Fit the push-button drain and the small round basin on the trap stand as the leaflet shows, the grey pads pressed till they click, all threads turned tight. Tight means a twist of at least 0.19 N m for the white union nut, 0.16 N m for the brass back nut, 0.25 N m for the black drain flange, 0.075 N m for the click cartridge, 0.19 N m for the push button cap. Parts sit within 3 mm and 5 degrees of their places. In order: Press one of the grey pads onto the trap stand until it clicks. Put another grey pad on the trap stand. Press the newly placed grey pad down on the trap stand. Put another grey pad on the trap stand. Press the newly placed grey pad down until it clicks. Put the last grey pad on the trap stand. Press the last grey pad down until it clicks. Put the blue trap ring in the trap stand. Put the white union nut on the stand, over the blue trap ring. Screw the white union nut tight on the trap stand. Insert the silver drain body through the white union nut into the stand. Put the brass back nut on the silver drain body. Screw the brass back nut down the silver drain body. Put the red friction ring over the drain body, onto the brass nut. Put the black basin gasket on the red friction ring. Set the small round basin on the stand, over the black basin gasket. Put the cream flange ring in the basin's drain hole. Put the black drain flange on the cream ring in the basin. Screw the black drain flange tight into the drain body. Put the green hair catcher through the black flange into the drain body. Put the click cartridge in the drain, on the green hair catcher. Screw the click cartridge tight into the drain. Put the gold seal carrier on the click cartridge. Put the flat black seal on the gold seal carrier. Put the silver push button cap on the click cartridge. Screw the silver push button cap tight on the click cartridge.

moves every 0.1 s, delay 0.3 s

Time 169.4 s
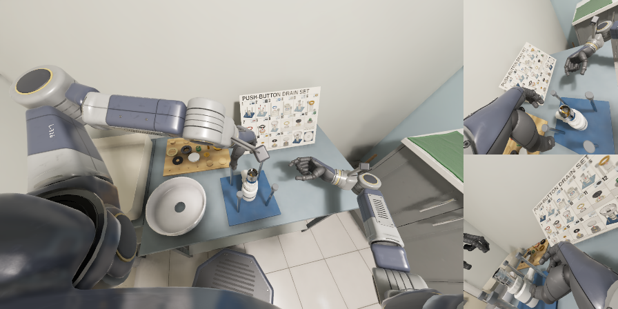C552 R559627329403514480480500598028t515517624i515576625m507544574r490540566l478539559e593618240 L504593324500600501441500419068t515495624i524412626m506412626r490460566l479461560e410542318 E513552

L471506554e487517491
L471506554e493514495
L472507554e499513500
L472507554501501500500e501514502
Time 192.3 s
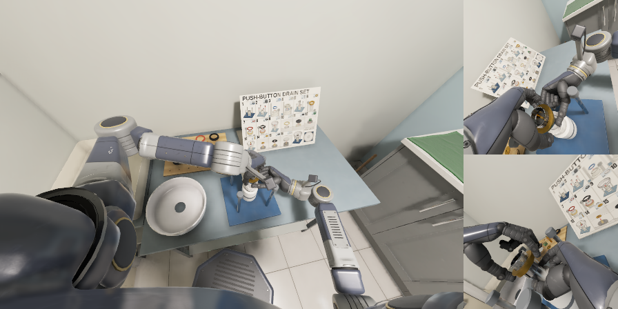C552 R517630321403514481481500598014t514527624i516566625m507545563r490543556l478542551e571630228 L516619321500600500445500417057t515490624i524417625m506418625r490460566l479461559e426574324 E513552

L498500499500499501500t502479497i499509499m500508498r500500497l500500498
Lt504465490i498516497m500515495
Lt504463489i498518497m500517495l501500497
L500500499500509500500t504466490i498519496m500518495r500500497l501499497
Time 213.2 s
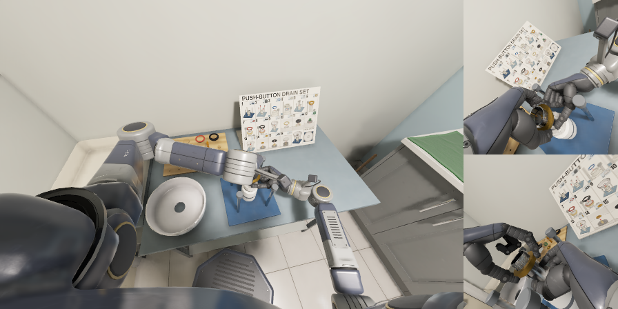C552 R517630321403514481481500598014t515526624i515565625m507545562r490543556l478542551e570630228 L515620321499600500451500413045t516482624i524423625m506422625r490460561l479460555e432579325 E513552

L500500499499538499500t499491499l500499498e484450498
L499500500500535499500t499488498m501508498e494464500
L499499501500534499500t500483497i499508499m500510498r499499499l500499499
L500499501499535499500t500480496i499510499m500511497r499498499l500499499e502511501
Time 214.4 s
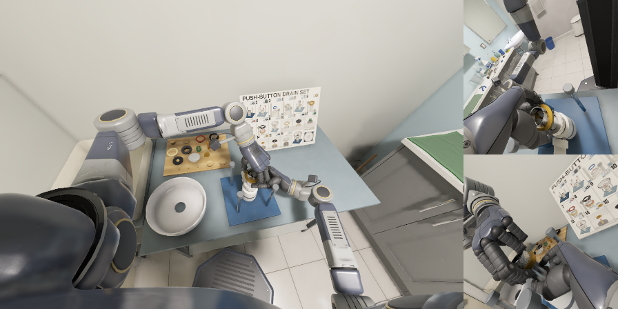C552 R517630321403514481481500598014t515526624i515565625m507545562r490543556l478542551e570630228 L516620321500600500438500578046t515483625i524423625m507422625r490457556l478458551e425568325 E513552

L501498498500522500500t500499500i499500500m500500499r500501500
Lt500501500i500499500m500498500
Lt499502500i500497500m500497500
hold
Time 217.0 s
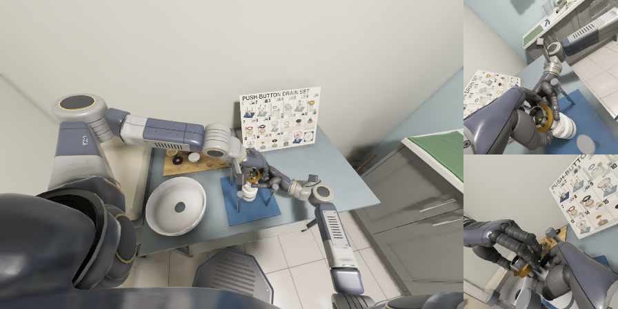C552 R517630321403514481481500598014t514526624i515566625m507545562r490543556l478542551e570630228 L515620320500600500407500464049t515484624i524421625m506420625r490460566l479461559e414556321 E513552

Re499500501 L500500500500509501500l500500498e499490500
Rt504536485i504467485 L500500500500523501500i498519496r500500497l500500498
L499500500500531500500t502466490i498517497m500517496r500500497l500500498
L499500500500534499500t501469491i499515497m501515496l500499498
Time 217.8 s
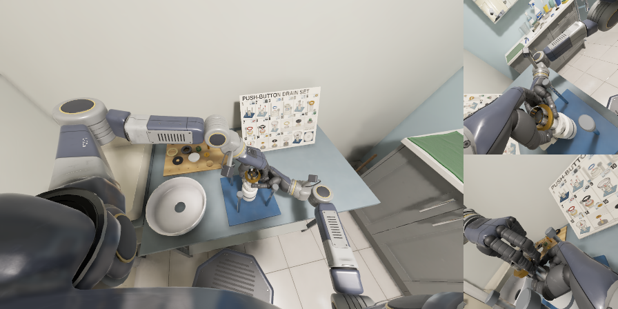C552 R517630321403514481481500598014t515526624i516566625m507545562r490543556l478542551e570630228 L516620321500600500400500506045t516483624i524423625m506422625r491460559l479460553e413558321 E513552

L500500499499552500500
L501499499499547500500r499498499e543505513
L501499499500540500500
L501500499500536500500
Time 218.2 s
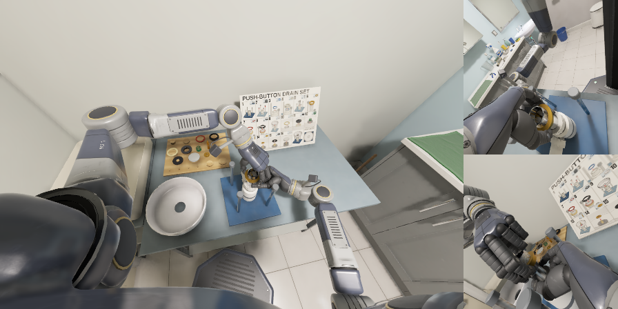C552 R517630321403514481481500598014t515526624i516566625m507545562r490543556l478542551e570630228 L516620321500600501424499565046t516483624i524422625m506422625r490459557l478459551e421565324 E513552

L500500498500535500500e537495506
L500499498500535500500
L500499499500531501500t499473493
Rt505536485i505468486 L500499499500519501500
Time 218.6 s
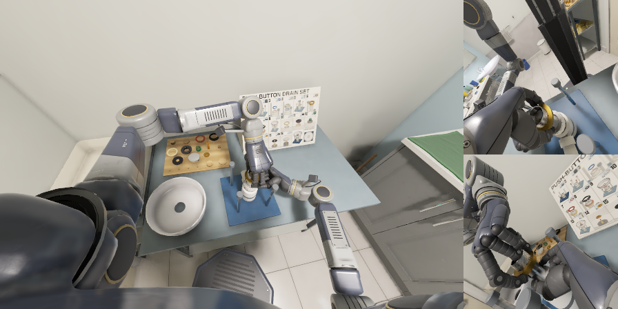C552 R517630321403514481481500598014t515526624i516566625m507545562r490543556l478542551e570630228 L516620321500600500474500597046t517483624i524422625m506422625r490457556l478459551e437567328 E513552

Lt496473493i499515497m500513496
hold
Ri506469487
Lt495472493
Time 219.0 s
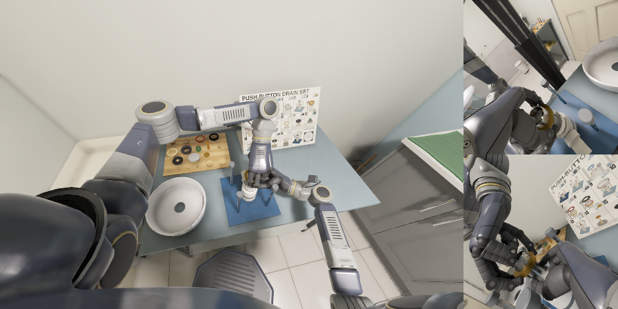C552 R517630321403514481481500598014t515526624i515565625m507545562r490543556l478542551e569630227 L516620321500600500509500600046t519483624i523422625m506422625r490457556l478459551e449565329 E513552

Rt505535486i506470487 Lt497473494i499514498
Lt497487498i500507499m500506499
Lt501500500i500499500m500499500
Lt500501500i500498500m500498500
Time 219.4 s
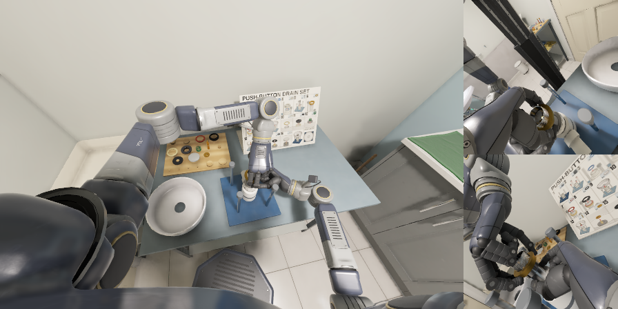C552 R517630321403514482481500598014t515526624i515565625m507545562r490543556l478542551e569630227 L516620321500600500509500600045t518483624i523422625m506423625r490457556l478459551e450565329 E513552

Lt500502500i500497500m500497500
Lt499503500i500496500m500496500
Lt498509500i500492500m500492500r500501502l500501502
Lt496510499i500494500m501493500r500501504l500501503
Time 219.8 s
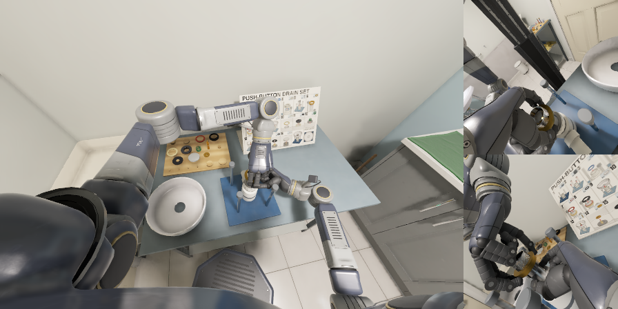C552 R517630321403514481481500598014t515526624i515565625m507545562r490543556l478542551e569630227 L516620321500600500510500600050t520486625i524420625m505421625r490457556l478459551e450565329 E513552

Lt496506500r501503505l501503504
Rt504534486 Lr500501506l501501505
Lt499499500
Lr500499503l500500503
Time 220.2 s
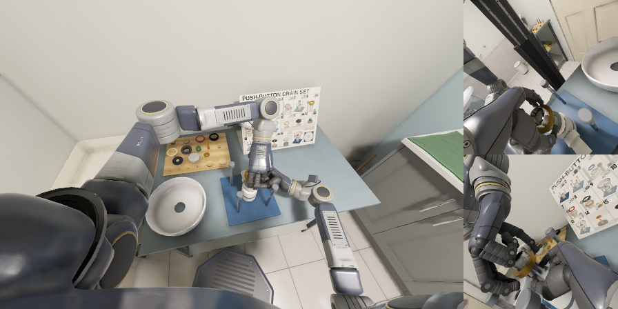C552 R517630321403514481481500598014t516526624i515565625m507545562r490543556l478542551e570630228 L516620321500600500510500599066t517494624i524413625m506413625r490458559l478460553e450565329 E513552

Lr500500502
Rt504535486 Lr500500502l500500502
hold
Lr500500501
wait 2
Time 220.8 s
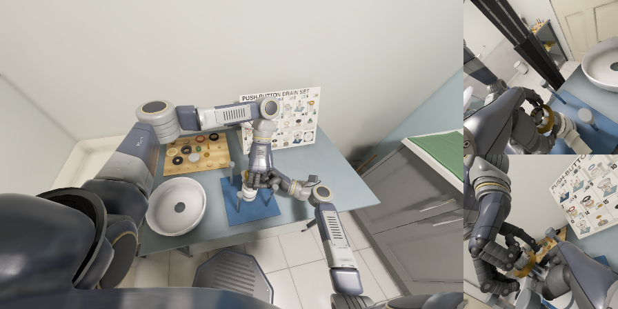C552 R517630321403514481481500598014t515526624i515565625m507545562r490543556l478542551e570630228 L516620321500600500510500599066t515494624i524413625m506413625r490459565l478461559e450565329 E513552

L499500499
hold
L499500499
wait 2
L499500499500481500500t500495500i500504500m500505500e483499500
L499500499501461500500t500491500m500504500l501500499
L498499500501455499500t500496500i500503500m500503500l501500500
Rt503535486 L498499499500454499500t500492500i500504500m500504500r500500499l500500499e456503492
L499499499499454499500t500483498i499510499m500509498r500500497l500500498
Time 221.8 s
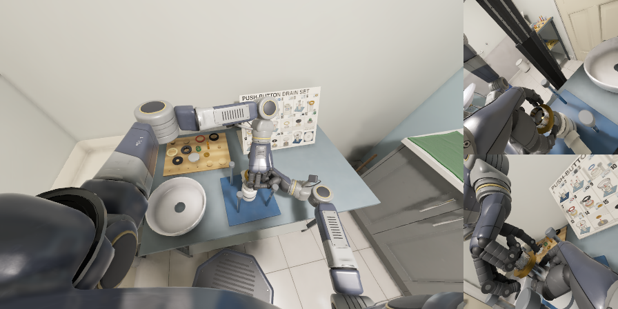C552 R517630321403514481481500598014t515526624i515565625m507545562r490543556l478542551e569630228 L516620321499600500499500600065t515493624i524414625m506413625r490459566l478461560e446565329 E513552

L500499499500457499500t499496500i500505500m500505500r500500501l500500501
L500499499500474499500i500501500m500501500r500500501l500500501e476498492
L500499499500491499500t503487498i499507499m500507499r500500501l501500500
Lt504472494i499514498m500513497r500500497l500500497
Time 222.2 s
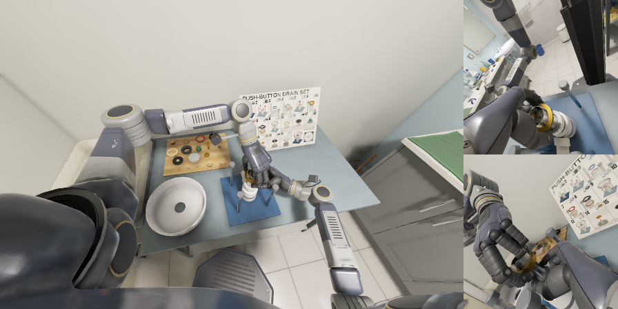C552 R517630321403514481481500598014t515526624i515565625m507545562r490543556l478542551e570630228 L515621321499600500435499576049t515483624i524420625m506419625r490459565l479461559e427567326 E513552

L500499499500502500500t505465490i498518497m499516496l501500497
L500499499500515500500r500500497
L500499499500528500500t505465489i498520496m499517495r500500497l501499498
L500499498500533500500l500500498e532499510
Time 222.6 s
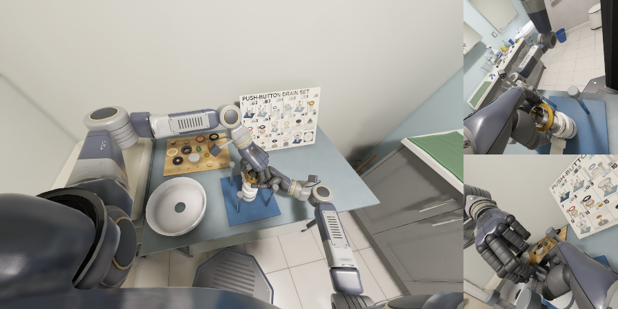C552 R517630321403514481480500598014t514526624i515566625m507545562r490543556l478542551e570630228 L516621321500600500419500558046t514482624i524421625m506421625r490459565l479461558e421566324 E513552

L500500498500534501500t500466489m501516496r500500497l500500498
L499500498500535501500t497466489m501514496r500500497l500500498
L500500498500533500500t496468490i499519497m501513497l500499498e533498505
L499500499500520500500t495469491r500499497l500499498
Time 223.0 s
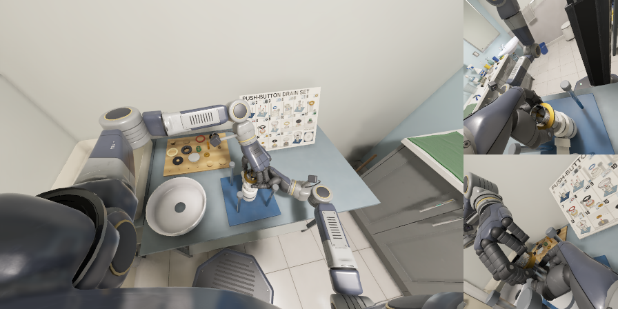C552 R517630321403514481481500598015t515525625i515565625m507545562r490543556l478542551e569630228 L516621321501600500443500582045t521481624i523420625m505423624r490460561l479460555e430567326 E513552

L499499499500507500500t496471492i499517497m501512497l500499498
Rt504529489i504479492 Lt497472492
Rt504523492i503484494m500500501r500500501 Lt497473493i499516498m500511497r499499499l500499499
Rt503517495i502489497m500500502 Lt497475494i499515498
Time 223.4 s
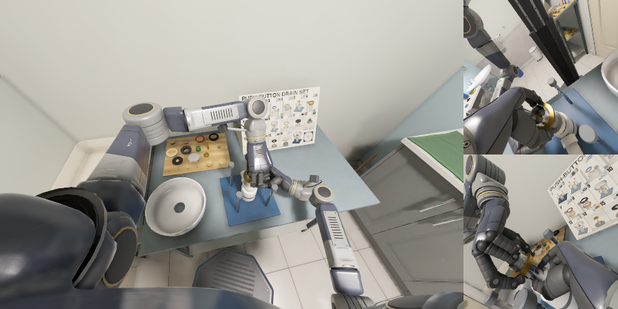C552 R519630322403514482482500598008t514529624i516560623m507545562r490543556l478542551e569630227 L515621321500600500483500599045t518482624i523421625m506423625r490459558l479460553e441566328 E513552

Rt502512497i499494498m500500503r500500502l501499502 Lr499498499
Rt502506499i499500500m500499504r500499503 Lt497476494
Rt502506499m499499504r500499504l501499503 Lm501510498
Rm499499504l500499503 Lt498474493m501511497
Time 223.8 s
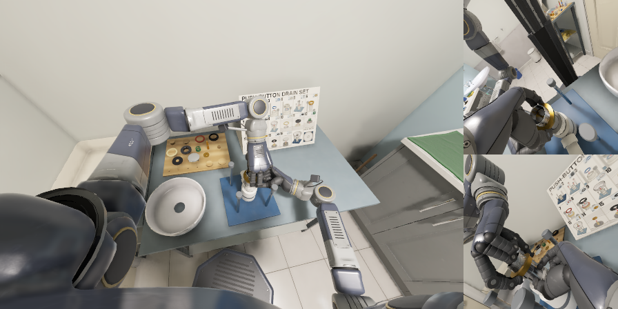C552 R519631322403514482482500598007t514530623i517560624m507545563r490542556l478542551e570630228 L515621321500600500484500599045t517482624i524421625m506422625r490458556l478459551e441566329 E513552

Rr500499503 Lt499472493i498516498m500512497
Rm500500502
Rt502506499i500498500 Lt500479495i498512498m500510497
Rt501502500i500499500m500501500r500501499 Lt500493499i500504499m500503499
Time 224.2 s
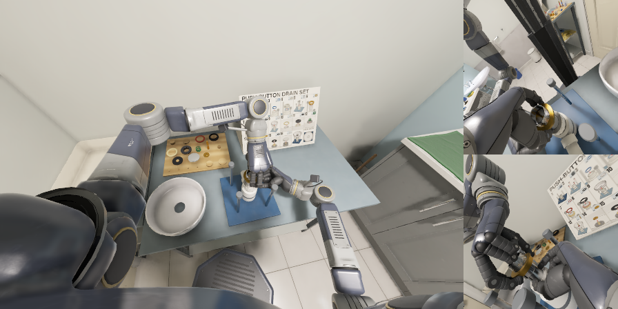C552 R519630321403514482481500598010t514528624i515563624m506543568r490541560l479540555e570630228 L515621321500600500484500599045t515482624i525421625m507422625r490457556l478458551e442566329 E513552

Rt500499500i500501500m500500499l500500499 Lt500501500i500499500m500499500
Rt500498500i500502500 Lt500502500i500498500m500498500
Rt500498500i500502500 Lt500503500i500497500m500497500
Rt500498500i500502500 Lt500503500i500496500m500496500
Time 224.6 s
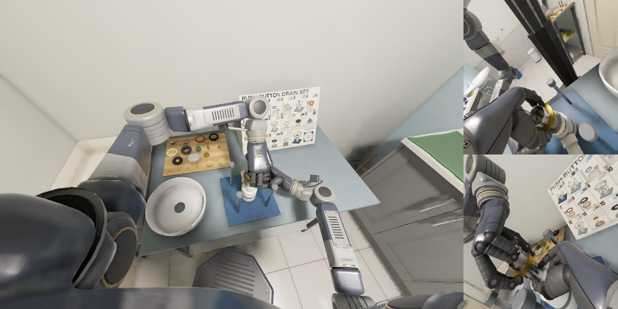C552 R518630321403514481481500598012t514527624i515565625m506543569r490541561l478540556e570630228 L515621321500600500484500599047t515483624i525421625m507421625r490457556l478458551e442566329 E513552

Rt501492500i500510500m500500502r500500502l501500502 L499500499t500510500i500491500m500491500r500502504l500501504
Rt502491500i500512500l501499502 Lt500509500i499495500m500494500r500501503l500501503
Ri500508500m500500502l501499503 L499500499t500506500r500502507l501502506
Rt501498500i500502500m500500504r500500502l500500502 Lr500500504l500501503
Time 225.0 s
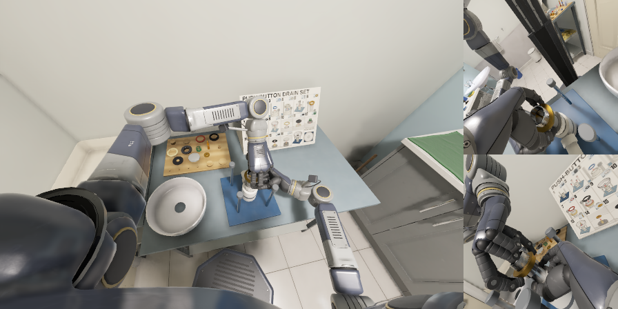C552 R517630321403514481481500598018t513523624i515568625m506543568r490542561l478540555e570630228 L516621321500600500484500599054t515486624i525417626m506418625r490457556l478458551e442566329 E513552

Rl500500502 Lr500500504l500500503
Rr500500502 Lr500500502l500500502
Rt500501500m500501501r500499501l500500501 Lr500500502
Rr500499501 Lr500500502
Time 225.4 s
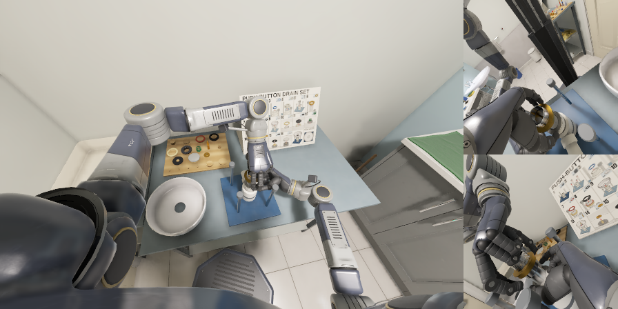C552 R517630321403514481481500598030t515515624i515578625m506543572r490542564l479539558e570630228 L516621321500600500484500599067t515494624i524412626m506412625r490459563l478460557e442566329 E513552

Rr500499501 Ll501500501
R502499499m500500501 L499497499r500501501
R516499502 L499487499
R531500505 L497475499501497500500t500499500e495486501
R537500507 L490468500501486500500t501494500i500502500m500503500e479483499
R538499507 L482465500500475500500t500499500i500499500m500501500e460484494
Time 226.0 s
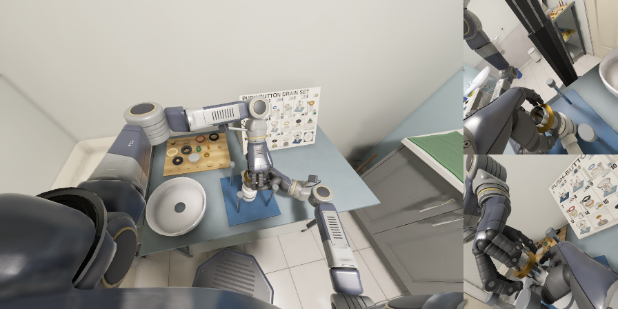C552 R518630321403514481481500598029t515516624i515577625m506544574r490540566l478539559e570630228 L516620321500600500484500599067t515494624i524412625m506412625r490459565l479461559e442566328 E513552

R537499507 L475466502499468500500t500495500i500503500m500503500e452486489
R536499507 L472469504500466500500t500502500i500501500m500499500e449487484
R536497507 L472477511500466499500i500501500e451490480
R537496506 L473487519500468499500m500499500e456494478
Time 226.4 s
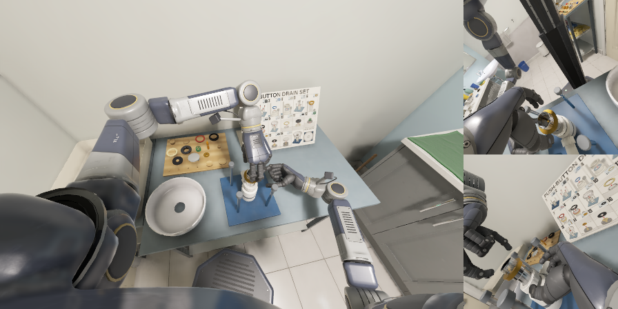C552 R533630324403514481481500598029t515516624i515577625m506544575r490540566l478539559e579627231 L511607321500600501464499593062t515491624i524413625m506414625r490460566l479460559e432560327 E513552

R537494506 L473500529500470500500e466498480
R534491506 L473510537500472500500e471503481
R520493504 L472517542500473500500e478505484
L471521545500474500500e484508488
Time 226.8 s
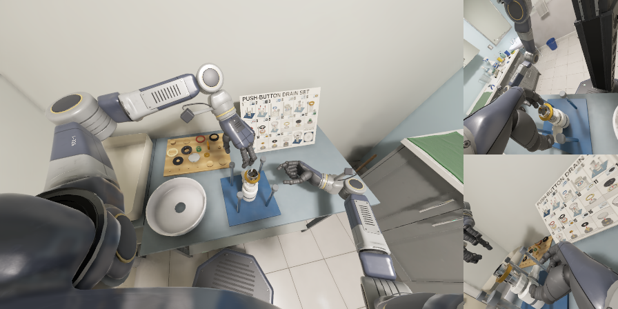C552 R550630327403514481481500598029t515516624i515577625m506544575r490540566l478539559e589622236 L500598327500600501423500564063t515492624i524414626m506413625r490460566l479460559e411555319 E513552

R499500499 L471522545500474500500e489510490
L472522545500474500500e491508492
L472522545501474500500
L472522546501474500500
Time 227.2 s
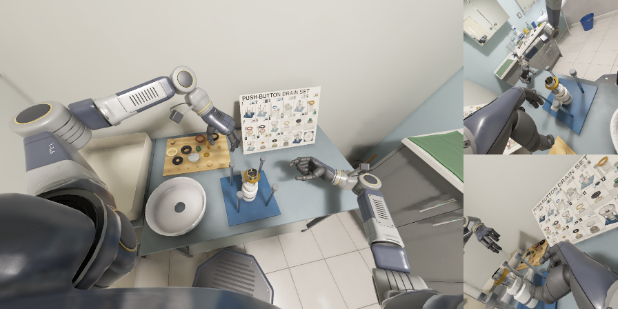C552 R559627329403514481481500598029t515516624i515577625m506544575r490540566l478539559e593618239 L487604345500600500404500526064t515492624i524414626m506413625r490460566l479460559e400557312 E513552

L473522546501474500500
L472522546501474501500e503506502
L472521546501474501500e506503505
L473521545501474500500e509505508
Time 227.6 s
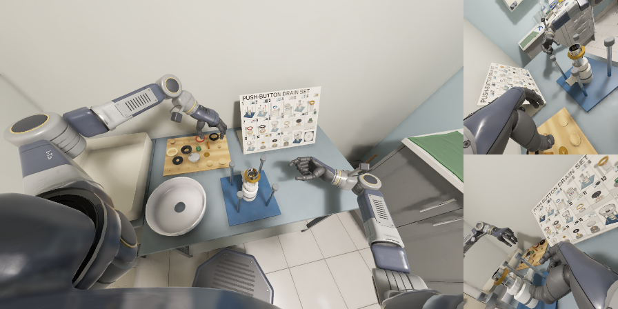C552 R559627329403514481481500598029t515516624i515577625m506544575r490540566l478539559e593618239 L475614366500600500401500486064t515492624i524414626m506414625r490460566l479460559e397561309 E513552

L474522545501474500500e513507511
L475522544501475500500e516508512
L479524536501479500500e517511512
L484526528501484501500e518514511
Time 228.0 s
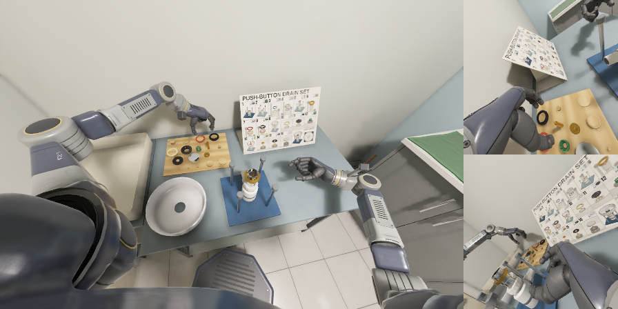C552 R559627329403514481481500598029t515516624i515577625m506544575r490540566l478539559e593618239 L463624387500600500414500448064t515492624i524414626m506414625r490460566l479460559e399564310 E513552

L491528517501490501500e516515509
L497531507501495500500e513516506
L500532502e512519503
L501530500
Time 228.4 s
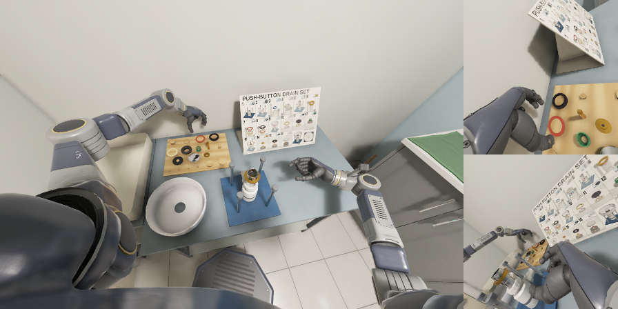C552 R559627329403514481481500598029t515516624i515577625m506544575r490540566l478539559e593618239 L453635404500600500435500424064t515492624i524414626m506414625r490460566l479460559e406569315 E513552

L501518499
L501505498
L500499498
L500499498
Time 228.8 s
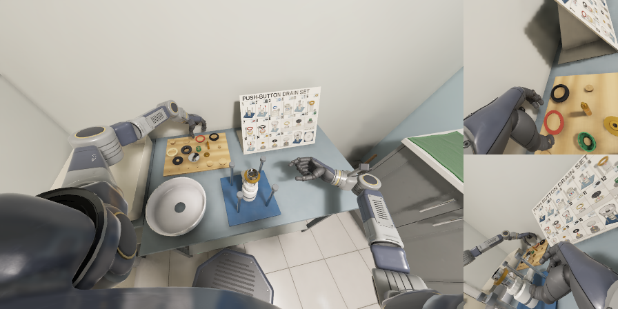C552 R559627329403514481481500598029t515516624i515577625m506544575r490540566l478539559e593618239 L452649406500600500439500421064t515492624i524414626m506414625r490460566l479460559e410576316 E513552

hold
R500499499
hold
L501499498
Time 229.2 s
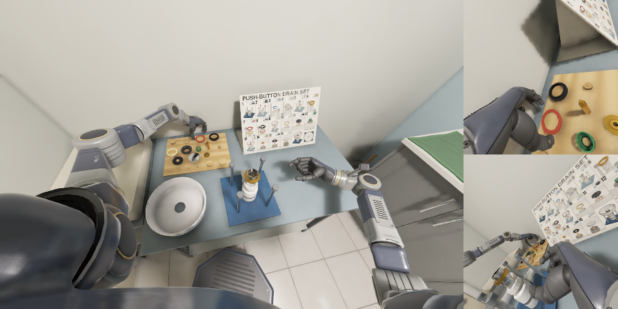C552 R559627329403514481481500598029t515516624i515577625m506544575r490540566l478539559e593618239 L452651406500600501439501421064t515492624i524414626m506414625r490460566l479460559e411577316 E513552

hold
hold
L500498499
hold
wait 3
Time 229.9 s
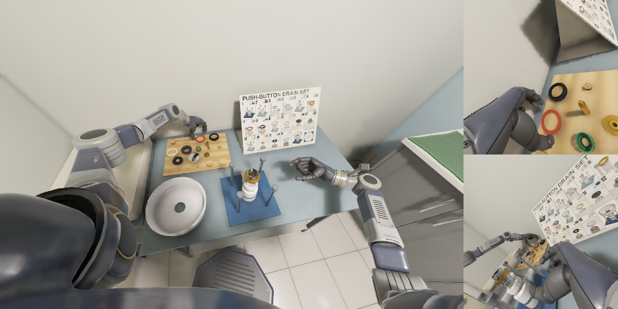C552 R559627329403514481481500598029t515516624i515577625m506544575r490540566l478539559e593618239 L452651406500600501439500421064t515492624i524414626m506414625r490460566l479460559e411577316 E513552

hold
L501509498
L501518497
L501519498
L500513499500500500500
L500507499
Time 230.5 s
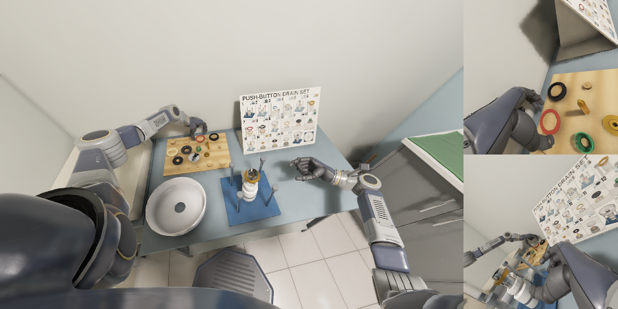C552 R559627329403514481481500598029t515516624i515577625m506544575r490540566l478539559e593618239 L452654406500600500439500421064t515492624i524414626m506414625r490460566l479460559e411578316 E513552

hold
hold
Lt500496500i500504500m500504500
Lt500495500i500510500m500510500
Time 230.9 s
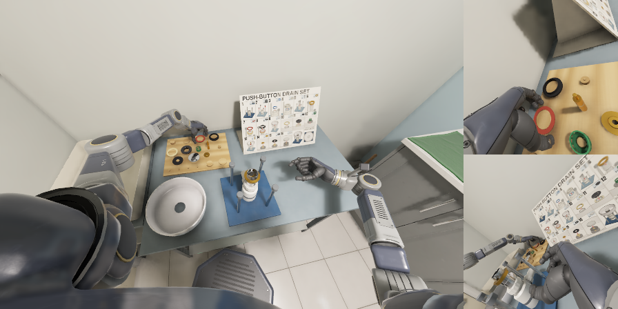C552 R559627329403514481481500598029t515516624i515577625m506544575r490540566l478539559e593618239 L452658406500600500439500421063t515492624i524414626m506414625r490460566l479460559e414582316 E513552

Li500505500m500505500
Lt500495500i500505500m500505500
Lt500496500i500503500m500503500
Lt500496500
Lt500498500i500501500m500501500
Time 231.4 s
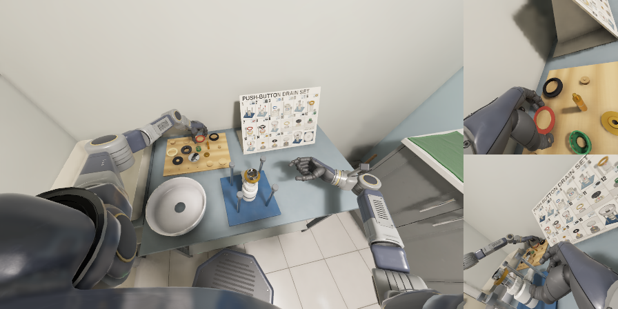C552 R559627329403514481481500598029t515516624i515577625m506544575r490540566l478539559e593618239 L452658406500600500439500421054t515489624i524420626m506421625r490460566l479460559e414582316 E513552

Lt500494500i500502500m500502500r500500498l500500498
Lr500500497
Lt500493499i500503499m500503499l501500497
Li499504499r500500497
Lm500504499r500500497l501499498
hold
L500497498i500503500m500503500r500499498l500499498
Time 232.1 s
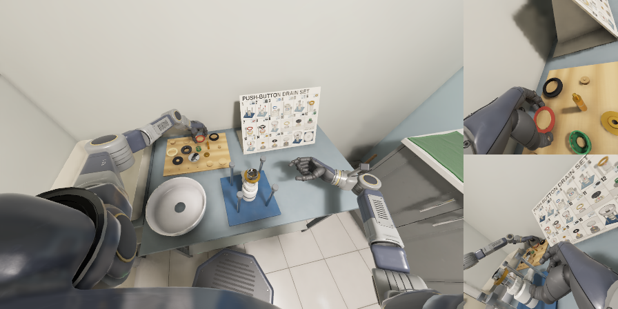C552 R559627329403514481481500598029t515516624i515577625m506544575r490540566l478539559e593618239 L452658406500600500439500421051t515487625i524422626m506421625r490460563l479460557e414582316 E513552

L502484496
L504469493e485480498
L510457484502500499500e476470495
L516451476502500498500e473463491
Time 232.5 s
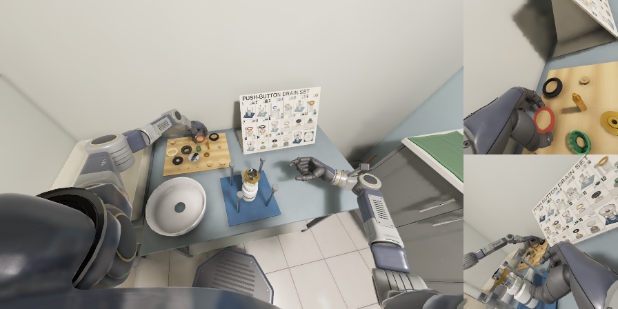C552 R559627329403514481481500598029t515516624i515577625m506544575r490540566l478539559e593618239 L452658406500600500439500421050t515487624i524422625m506422625r490460561l479459555e414582316 E513552

L519449471502500498500
L520449470502499498500
L521449471502499498500e487459490
L521451471502500498500e491459490
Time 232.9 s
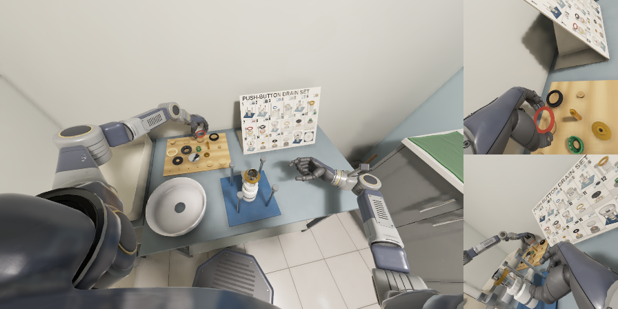C552 R559627329403514481481500598029t515516624i515577625m506544575r490540566l478539559e593618239 L457641400501600502439503421050t515487624i524422625m506422625r490459560l479459554e403569313 E513552

L523456468502500498500e494461489
L525463464503500497500e494472488
L527473461503500497500e491494489
L529481458503500497500e491505492
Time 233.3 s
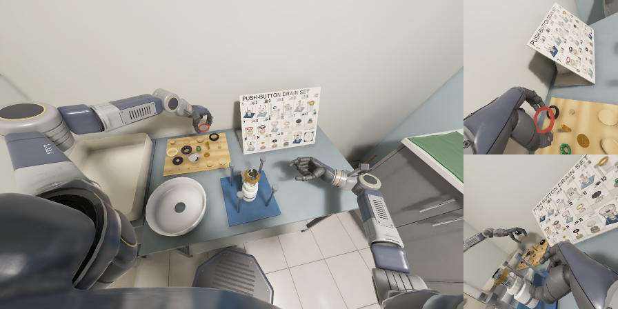C552 R559627329403514481481500598029t515516624i515577625m506544575r490540566l478539559e593618239 L466620387504600506440508421050t515487624i524422625m506422625r490459560l479459554e396551308 E513552

L531489455504499497500e495503496
L534496452504499496500e501505502
L535500450504500496500
L536501450504500497500
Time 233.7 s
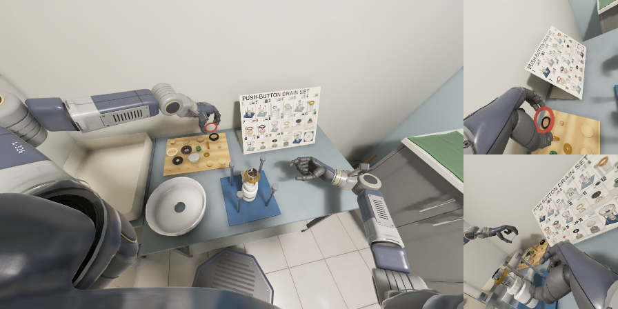C552 R559627329403514481481500598029t515516624i515577625m506544575r490540566l478539559e593618239 L477607371508599512440514421050t515487624i524422625m506422625r490459560l479459554e392544303 E513552

L536501450504499497500t501493500r500499499
L535501450504499496500e525527526
Re500499501 L535502450505500496500e535525530
L535503450505500497500e548524534
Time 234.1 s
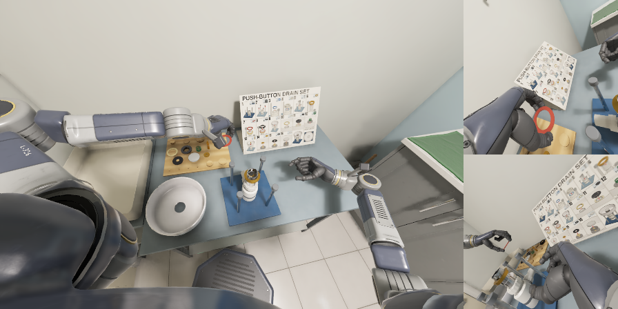C552 R559627329403514481481500598029t515516624i515577625m506544575r490540566l478539559e593618239 L493606349513597518442522422050t515487624i524422625m506422625r490459560l479459554e394550305 E513552

L530507457504499497500e552525530
L522511467502499498500e544522521
L511508482501500499500e527512509
L503502494
